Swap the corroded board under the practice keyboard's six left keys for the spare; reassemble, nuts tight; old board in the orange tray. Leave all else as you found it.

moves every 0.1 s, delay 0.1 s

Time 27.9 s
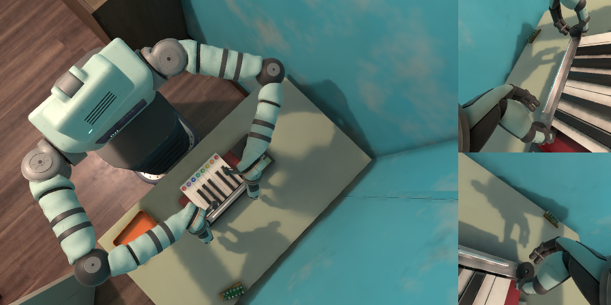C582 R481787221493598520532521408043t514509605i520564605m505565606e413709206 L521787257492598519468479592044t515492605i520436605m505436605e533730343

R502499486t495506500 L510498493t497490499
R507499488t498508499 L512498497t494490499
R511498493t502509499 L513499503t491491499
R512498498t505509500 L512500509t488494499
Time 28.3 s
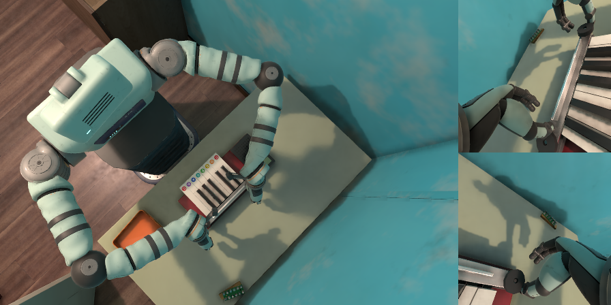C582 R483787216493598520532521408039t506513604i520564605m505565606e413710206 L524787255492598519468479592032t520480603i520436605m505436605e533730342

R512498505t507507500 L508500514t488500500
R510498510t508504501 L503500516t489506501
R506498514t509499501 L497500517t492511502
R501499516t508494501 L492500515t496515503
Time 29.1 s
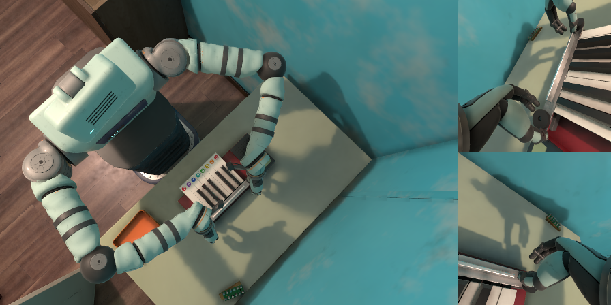C582 R486787223493598520532521408033t520519604i520564605m505565606e417710208 L523787263493598519468480593041t507489605i520436605m505436605e534729348

R492499501t493492500 Lt504496500
Rt494498499
Rt497503499 Lt501497500
Rt499505500 Lt501498500
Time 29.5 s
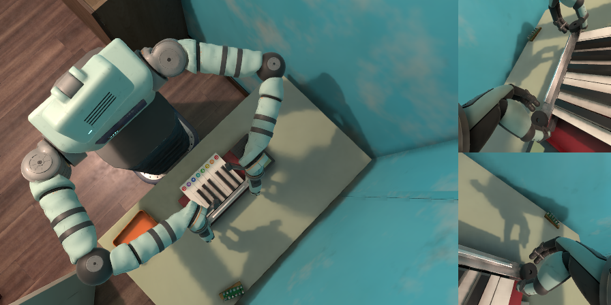C582 R483787223493598520532521408041t513511604i520564605m505565606e416709207 L523787262493598519468480592039t512487605i520436605m505436605e533729348

hold
Lt501498499
R497498498t500503500 L497499498t501497499
R494499494 L494499494
R493499491t499504500 L493498491
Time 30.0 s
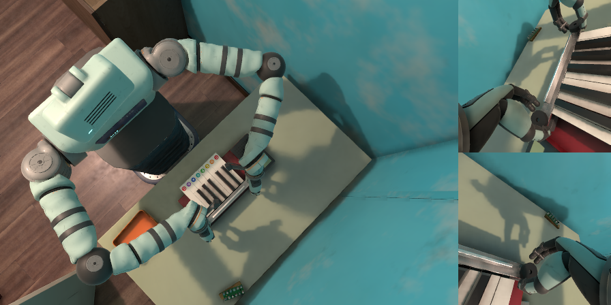C582 R483787223493598520532521408039t513512605i520564605m505565606e415709207 L522787262493598519468480592038t513487604i520436605m505436605e533729348

R495499488 L496498488
R500499486t498507499 L500498487t501495500
R504499486t499509499 L504498487t500493500
R508499489t502511499 L509498490t498492500
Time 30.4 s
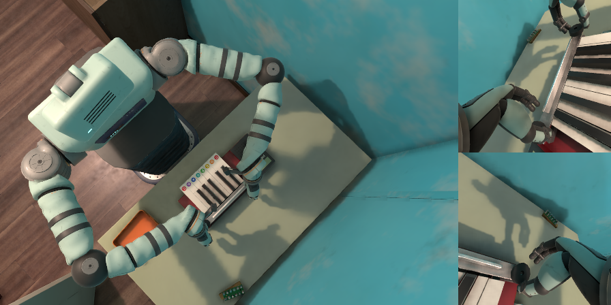C582 R481787219493598520532521408043t508509605i520564605m505565606e413710205 L521787257492598519468480592041t516490604i520436605m505436605e533730342

R512498494t506511499 L512499495t496492500
R513498501t508509499 L513499502t494494499
R511499507t509504500 L512499508t492497499
R507499512t508500501 L509499512t491501500
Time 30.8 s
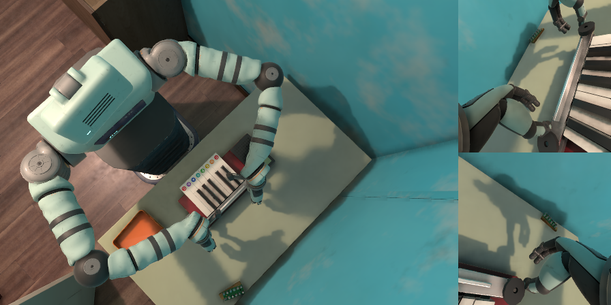C582 R486787216493598520532521408030t509522603i520564605m505565606e415711207 L525787255492598519468479592030t518479604i520436605m505436605e533730342

R503498515t507496501 L504500515t491506501
R498498516t505492502 L498500516t493510501
R494499515t502488502 L493500516t496515502
R489499511t498486502 L489499512t501517502
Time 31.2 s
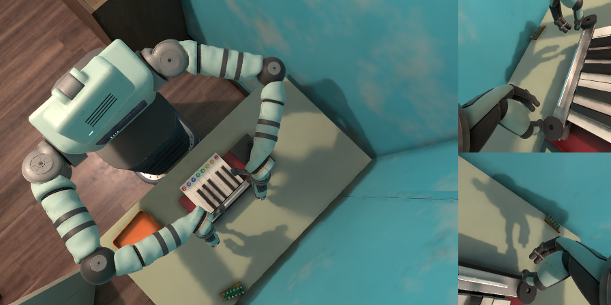C582 R487787221493598520532521408027t520525603i520564605m505565606e417710208 L527787260493598519468480592026t506475602i520436605m505436605e533729348

R486498506t495487501 L486498506t504514502
R487498500t494492501 L489498501t505508501
R490499495t494496500 Lt504499500
R493499491t497502500 L499499500t503496500
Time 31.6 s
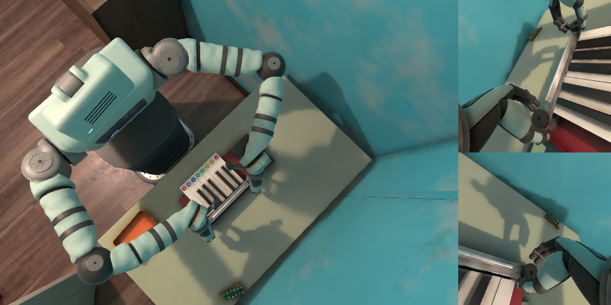C582 R483787223494598520532521408041t516511605i520564605m505565606e415709207 L523787263493598519468480593042t509491605i520436605m505436605e533729348

R497499489t499504500 Lt502495500
R501498488t500506500
R504498488t500508499 Lt501497500
R508498490t502512499
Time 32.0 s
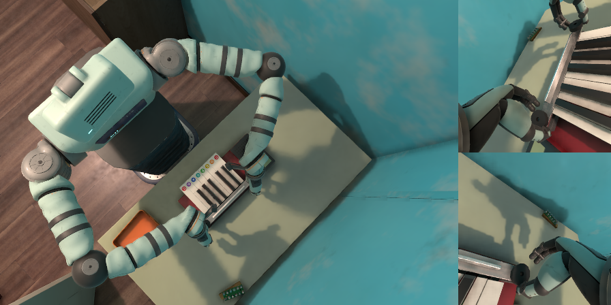C582 R481787219493598520532521408046t511506605i520564605m505565606e413710205 L523787263493598519468480593039t512487605i520436605m505436605e533729348

R511498494t506513499 Lt501497499
R512498500t510512500
R512499506t512508500
R509499512t511501501
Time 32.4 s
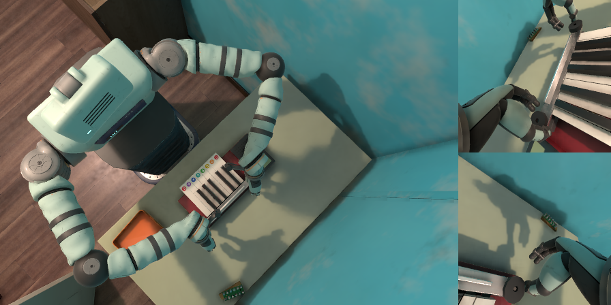C582 R486787216493598520533521408030t510522603i520564605m505565606e415711207 L522787262493598519468479592039t513487604i520436605m505436605e533729348

R503499514t506497501 L499498501t499495500
R497499513t503495501
R492498511t500494501
R490498508t497493501
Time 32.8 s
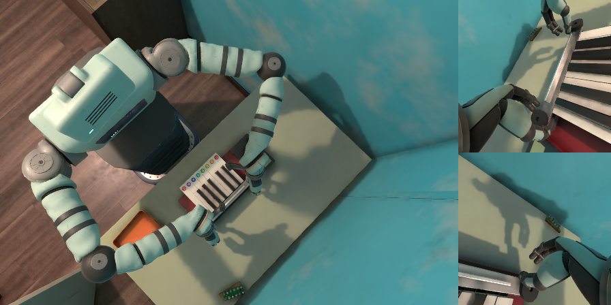C582 R487787222493598520532521408031t520521604i520564605m505565606e417710208 L523787263493598519468480592038t513486604i520436605m505436605e533729348

R488499504t495494501 Lt500496500
R490499501t494496500
Rt495499500
Rt496500500 Lt500495499
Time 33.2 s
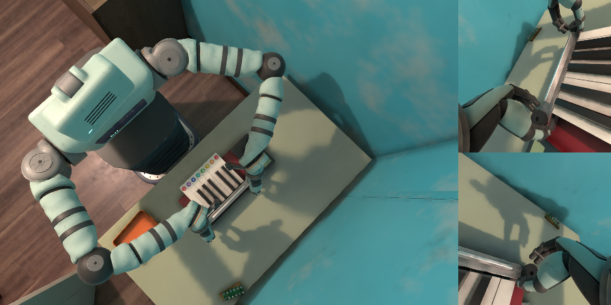C582 R483787223493598520532521408039t516513605i520564605m505565606e416709207 L523787263493598519468480592038t513486605i520436605m505436605e533729348

Rt497501500
hold
Rt499502500
hold
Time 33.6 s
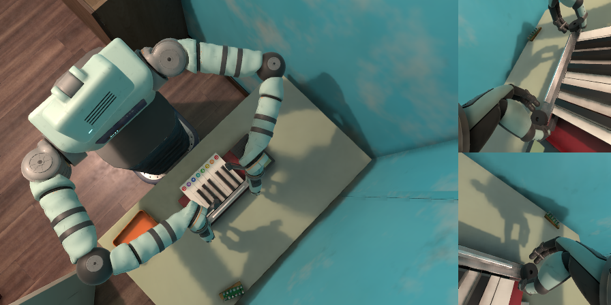C582 R483787223493598520532521408040t512512605i520564605m505565606e416709207 L523787263493598519468480592037t513486604i520436605m505436605e533729348

Rt500503499
R498498501498500499500e503497502 L499498500499500499500
R498497503493500498500t500503499 L498497502494500497500t500495500
R498495505489500496500t500503500 L498496505489500496500
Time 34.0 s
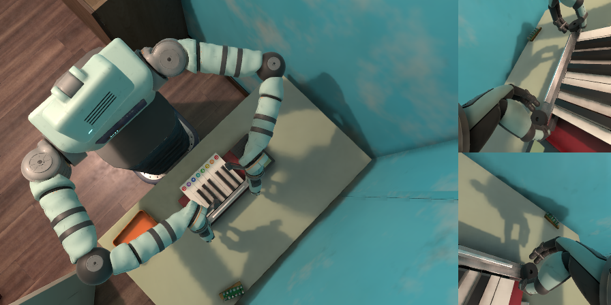C582 R483787224494598517532518407038t512513604i520564605m505565606e417708208 L522787263494598517468482593037t513486604i520436605m505436605e534730350

R497494506487500495500t501503500 L498494506487500496500
R497495506489500496500t501501500 L497495506489500496500
R498497503494500498500t501499500 L497497503493500498500
Lt500502500
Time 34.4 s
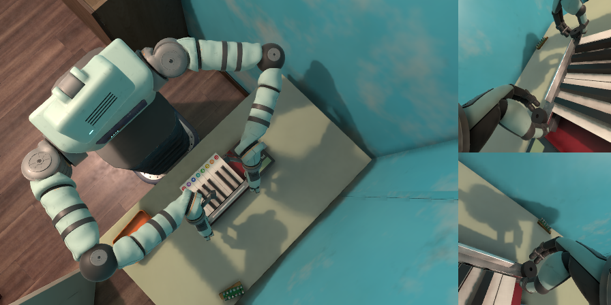C582 R483786225500600502533502406036t512516604i520564605m505565606e420705211 L522786264499600502467498594033t513482604i520436605m505436605e533731357

L499499500500500500500t500504500
hold
Rt500503500i500496500m500495499 Lt500496500i500504500m500503500
Rt500509500i500490500m500490499 L498498500t500490500i500510500m500509500
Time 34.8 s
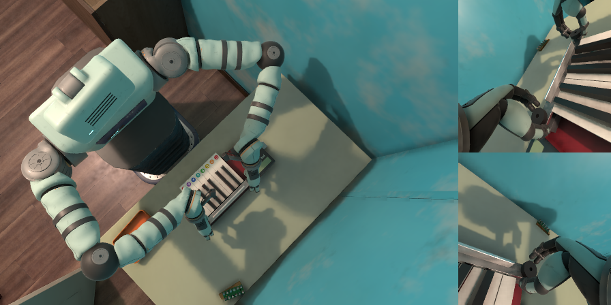C582 R483786225500600500533500406037t513515604i520564605m505565606e420705211 L522786264499600500467500594036t513485604i520436605m505436605e533731358

R499499501t500502500i500499500m500498499 Lt500498500i500502500m500502500
Rt500507499i500497499m500497499 Lt500494498i500502499m500502499
Rt501512497i499496498m500496498 Lt501488496i499504498m500504498
Rt501509498i499496499m500495499 Lt502482495i499508498m500507498
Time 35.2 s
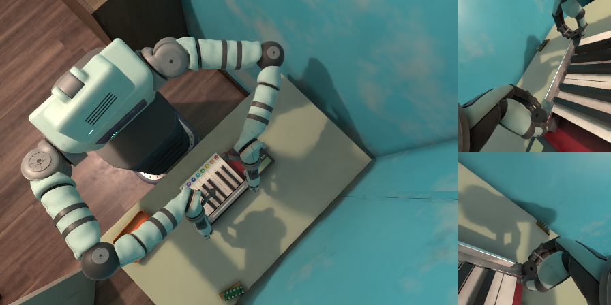C582 R483786225500600500533500406026t513520604i520558605m505559604e420705211 L522786264499600500467500594026t513479604i520441605m505441604e533731358

Rt501507499m500497500 Li499506499
Rt501508498i500496499m500496499 Lt501483495i499507499m500507498
R499497500t501511498m500495499 L499497500m500508498
R499493500i500495499 L500492500t501483495
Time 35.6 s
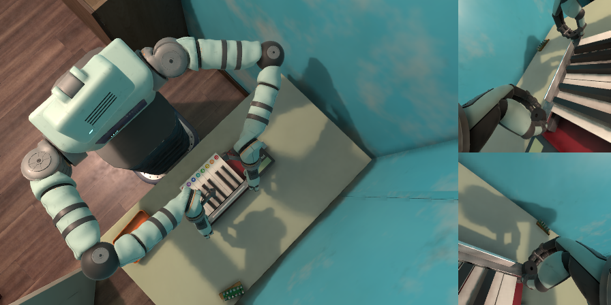C582 R483786225500600500533500406024t513521604i520557605m505558605e420705211 L522786264499600500467500594022t513477604i520443605m505442604e533731358

R500489499500499500500t501512497i499495499m500494498 L500488499500499499500
R503486496500495500500t501514497i499494499m500493498 L503486495500495499500t500488497i500505499m500506498
R508487490500491500500t501515496i499493499 L508487490500492500500t501486496m500507498
R516491482500489500500t501516496m500492498 L515491482500490500500t500489497m500506498
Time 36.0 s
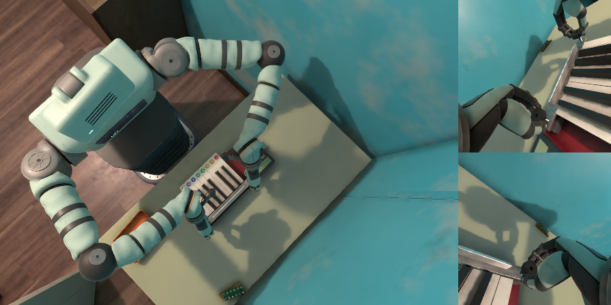C582 R483782225500600500536500407023t513522604i520557605m505557605e419703211 L523782264500600500464500593022t513477604i520443605m505442605e534730357

R522495476500489500500t501517495i499491498m499491497 L522495475500488500500i499504499e500500474
R526500473500488499500t502518495i499490498m499490497 L526499472500488500500t501487497i499505499m499507498
R526506474500488499500 L525506473500488499500t502485496i499506498m499508497
R522516478499488499500 L521516477500488499500t502483495i499507498m499509497
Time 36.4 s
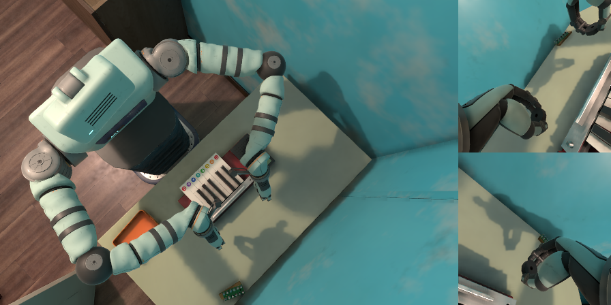C582 R493780215499600501551501414022t513522604i520557605m505557605e416707208 L532780254499600500449499586022t512477604i520443605m505442605e534729347

R516525483499488499500 L515524483499488499500m500509497
R509531490500488499500 L509531490499488499500t502482495i499508498m500510497
R504531496500489499500 L504531495500490499500
R501524499 L501523499500494499500
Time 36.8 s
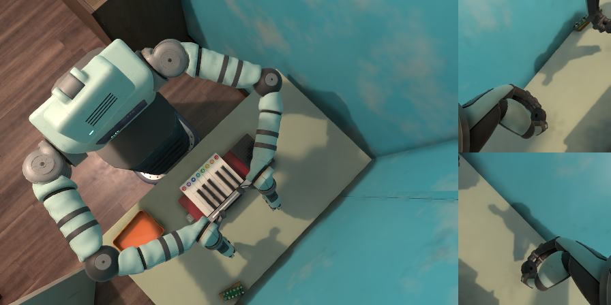C582 R501791207499600500566501425022t513522604i520557606m505557605e417718208 L540791246499600500434500575021t513477604i520443605m505442605e531736338

R499514501500498499500e503510503 L499514500t502483495
R498505501 Lt501488497i499505499m500507498
hold
hold
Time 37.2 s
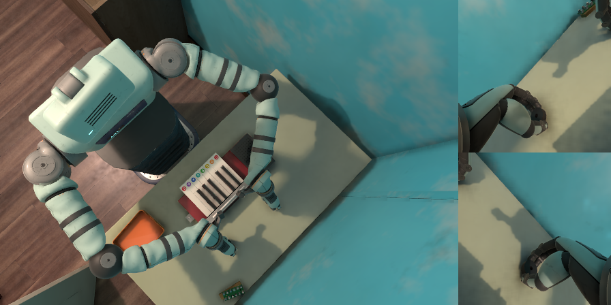C582 R501798206500600500570500428022t513522604i520557606m505556605e418722208 L540798245500600500430500572021t513477604i520443605m505442605e530741336

R499500501 L499499501
Rt501512497i499494498m500494498 Lt501492498i499504499m500505498
Rt500503500i500499500m500499500 Lt500498500i500501500m500501500
Rt500499500i500501500m500501500 L499499500t500501500i500499500m500499500
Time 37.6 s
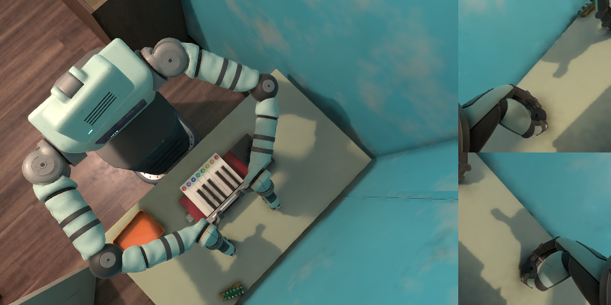C582 R501798207500600500570500428022t513522604i520557605m505557605e418723208 L540798245500600500430500572022t513478604i520443605m505442605e530741336

Rt500499500i500502500m500501500 Lt500501500i500498500m500498500
Rt500499500i500502500m500502500 Lt500501500i500498500m500498500
Rt500498500i500503500m500503500 Lt500502500i500497500m500497500
Rt500495500i500504500m500505500 Lt500503500i500497500m500497500
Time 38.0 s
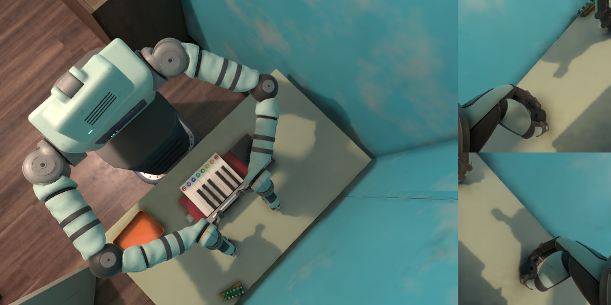C582 R501798207500600500570500428027t512520605i520559606m505559605e418723208 L540799245500600500430500572026t513479605i520441605m505439605e530741336

Rt500496500m500503500 Lt500504500m500498500
Rm501502500
Li500499500
R499494500 L499495501
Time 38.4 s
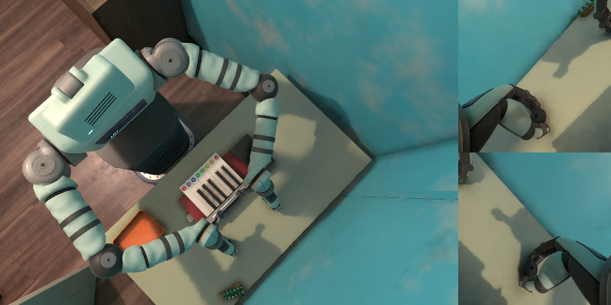C582 R501798207500600500570500428034t512516605i520563606m505562605e418723208 L540798245500600500430500572032t512483605i520438605m505437605e530741336

R499483500501500499500 L499483501499500501500
R498471503502500498500 L497470501498500502500
R495461508503500497500 L492460504497500503500
R492458515504500496500 L484458507496500504500
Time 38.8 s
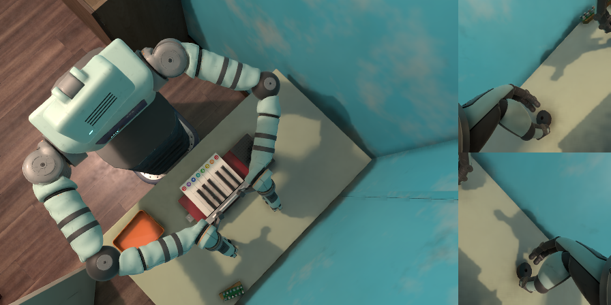C582 R501790208502600502570500428034t512516605i521563606m506563605e414716206 L539790245498600497431500572033t512483605i520438605m505437605e531736339

R489465525504500496500e490478496 L474465511496500504500
R486477533504500496500e493483498 L466477514496500505500e504488512
R485489537505500496500 L463489516496500505500
R485497537505500496500 L463497516496500505500
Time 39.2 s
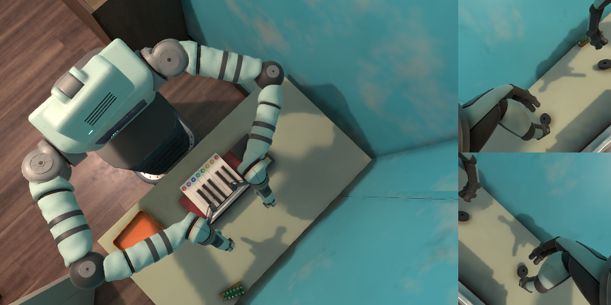C582 R497778217508599507570500429034t512516605i521563606m506563605e411709204 L529778249492599492430501572033t512483605i520438605m505437605e533731343

R486502532505500496500 L468501514496500505500
R489503524505500496500 L475503510496500505500
R493506516504500496500 L484506506497500504500
R496507509503500497500 L491507504498500503500
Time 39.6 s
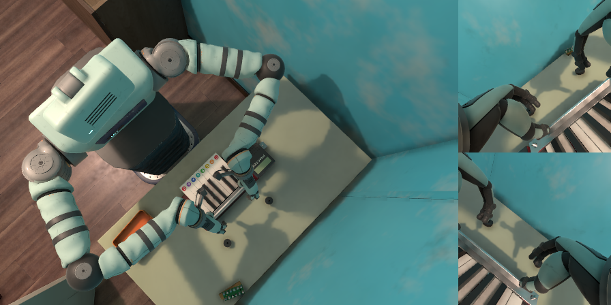C582 R492778231515598514570500428034t512516605i521563606m506563605e409710204 L516778255486598485430501572033t512483605i520438605m505437605e533732348

R498504504 L496504502499500502500
R498501501 L498501501499500501500
hold
hold
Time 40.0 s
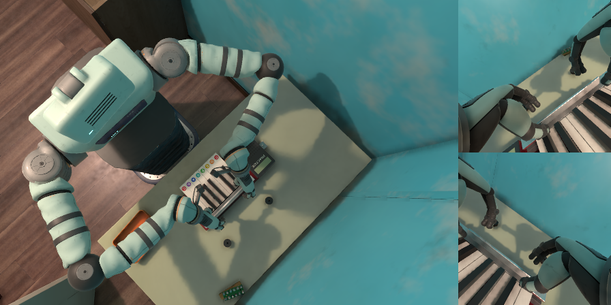C582 R491781233517597517570500428034t512516605i521563606m506563605e409712203 L513781256483597483430500572033t512483605i520438605m505437605e533734350

hold
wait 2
R499502501t500505500i499495500m500496500 L499502501t500495500i500503500m500504500
R499505501t500506500i499494500m500490500 L500506501t500494500i500509500m500510500
R499507501t500506500i500494500m500495500 L500508500i500510500m500510500
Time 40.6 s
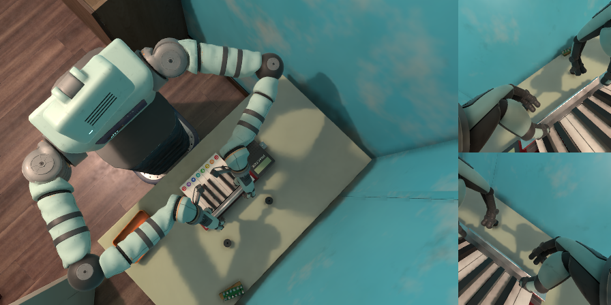C582 R491781233517597517570500428033t512517605i520562606m506562605e409713203 L513781256483597483430500572032t512483605i520438605m505438605e533734350

R499508501t500505500i500494500m500494500 L499508500t500495500i500505500m500505500
R499507500t500505500i500495500m500496500 L499507500t500495500i500503500m500503500
R499504500t500501500i500498500m500499500 L499504501t500499500i500501500
Rt501506499i500496499m500496499 L499502501t500493498i499505499m500505498
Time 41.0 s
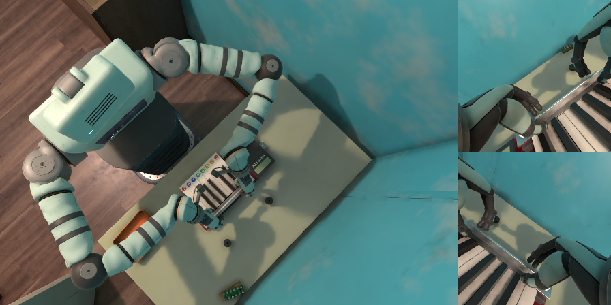C582 R491785234517597517570500428018t512524605i520554606m506554606e410716203 L514785256482597483430500572016t513476605i520447605m505446605e533737350

Rt500502500i500499500m500499500 Lt500498500i500501500m500501500
R499499501
Lt499501501
R499499500 Lt499501500i500499500m500499500
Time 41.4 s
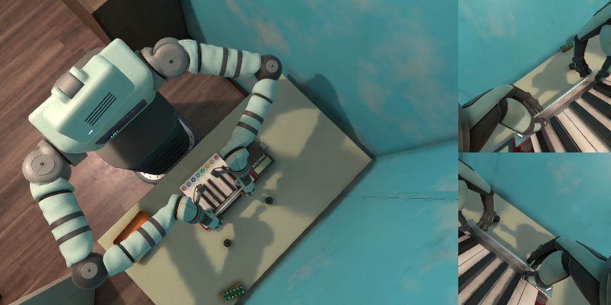C582 R491786234517597517570500428013t513527605i520552606m506552605e410716203 L514786256483597483430500572011t513472604i520449605m505449605e532737350

hold
Rt500506500i500494500m500494500 Lt499495500i500505500m500505500
Li500504500m500505500
Rt500506500i500493500m500494500 Li500505500m500505500
Rt500506500i500493500m500494500 Lt500495500i500505500m500505500
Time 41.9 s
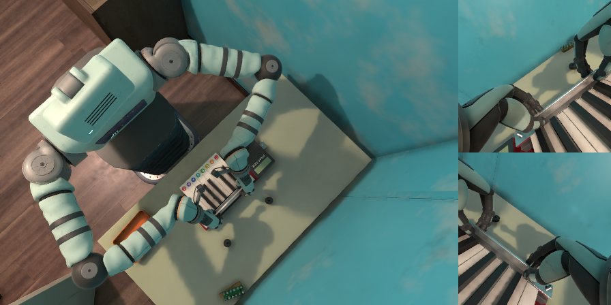C582 R491786234517597517570500428003t513531605i520547606m506547606e410716203 L514786256483597483430500572003t512468605i520452605m505453605e532737350

Rt500504499i500496499m500498499 Lt500495500i500505500m500505500
Rt501506497i499497498m499497498 Lt500498499i500501499m500501499
Rt501512495i498496497m499495496 Lt501493497i499503499m500503498
Rt502515494i498494497m499494496 Lt501487495i498505498m499505497
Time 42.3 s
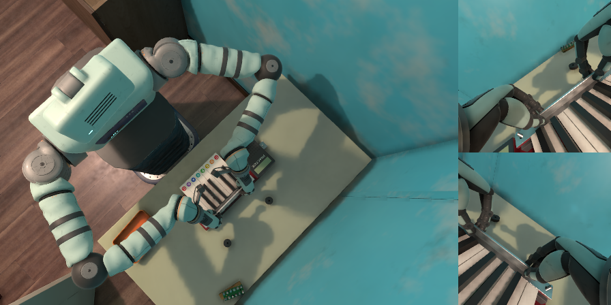C582 R491786234517597517570500428000t513533604i520545605m505545605e410716203 L514786256483597483430500572001t513468605i520454605m506454606e532737350

R499496500 L499496500t502486494i498506497m499506496
R499492500 L499492500
R499487500t501513495 L499487500t501486495i499507497m500507497
R499482500e498487500 L499482500t501487495
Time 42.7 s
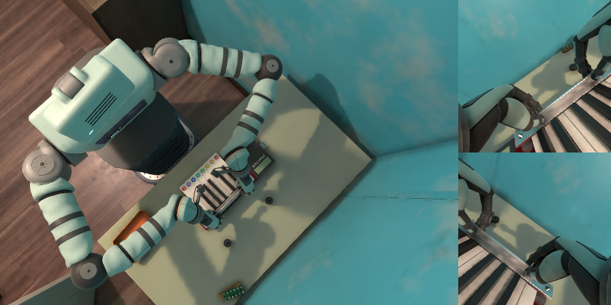C582 R491784233517597517570500428000t513533604i520545605m505545605e409715203 L514784256482597483430500572000t513466604i520454605m505454605e533737350

R502482498e499488501 L502481498
R507487493e500494501 L507487493
R512494487e502500501 L512494487
R515501483e504505501 L516501483
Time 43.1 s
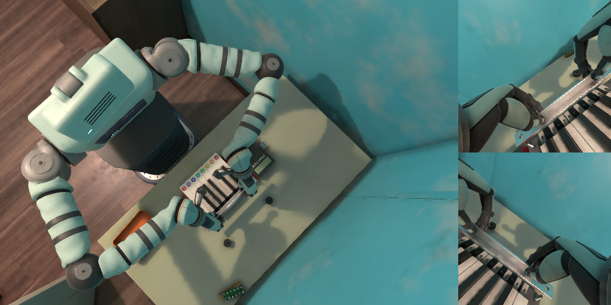C582 R494778231517597517570500428000t512533604i520545605m505545605e409711203 L516779253483597483430500572000t513466604i521454605m506455605e533733349

R515509483e507511502 L516509483
R512522487500500499500e508519502 L513521487
R508529492 L508529492
R503529496 L503530496
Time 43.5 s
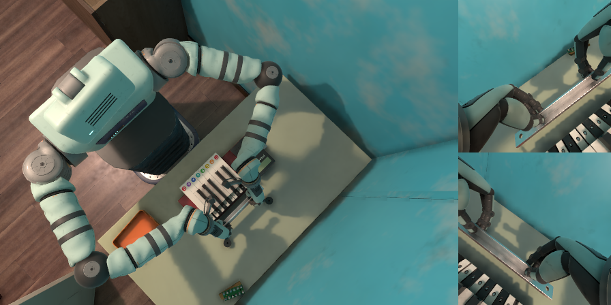C582 R500787224517597517570500429000t512534604i520545605m505545605e412718204 L523788246482597483430500572000t513466604i521454605m506455605e532739344

R500524499 L500524499
R499517500 L499516501
R499508501 L499508501
R498502501 L499502501
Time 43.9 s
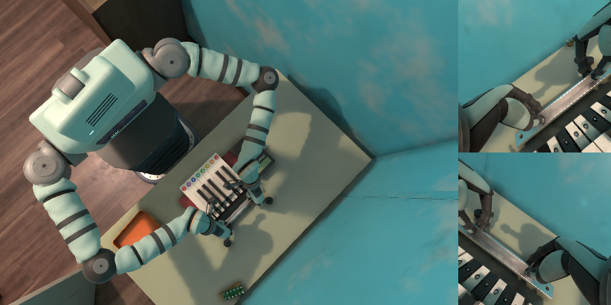C582 R501795224517597517570500429000t512534604i520545605m505545605e413724205 L523796246482597483430500572000t513466604i521454605m506455605e530744343

hold
hold
R499499500t501510496i499494498m500495498 Lt501489496i498506498m499506497
Rt500504499i500498499m500498499 Lt500496499i499502499m500502499
Rt500499500i500501500m500501500 Lt500501500i500499500m500499500
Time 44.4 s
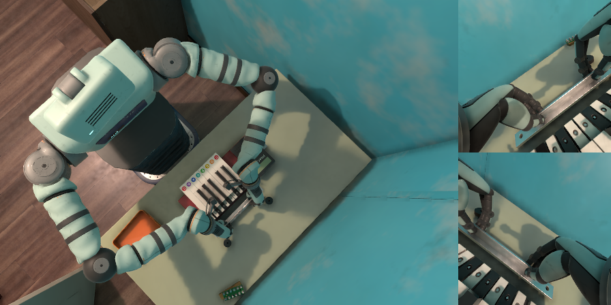C582 R501796224518597517570500428000t513533604i520545605m505545605e413724205 L523796246483597483430500572000t513466604i521454605m506455605e530744343

Rt500499500 L499498500t500501500
Rt500499500i500502500m500502500 Lt500501500i500498500m500498500
Rt500498500i500503500m500502500 Lt500502500i500497500m500498500
Rt500495500i500506500m500505500 Lt500505500i500495500m500494500
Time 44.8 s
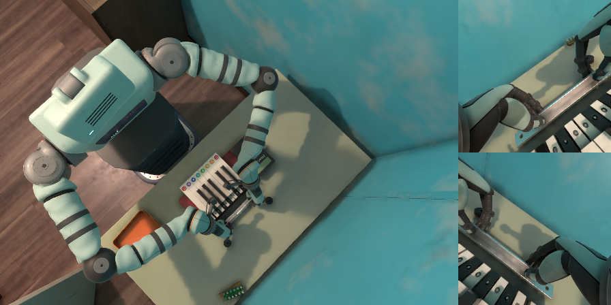C582 R501796224518597517570500428004t512531604i520547605m505547605e413724205 L523796246483597483430500572003t513469605i521452605m506452606e530744343

R499498501 Lm500495500
Rm500504500 Lm500497500
Rt500498500
R499497501 Li499500500
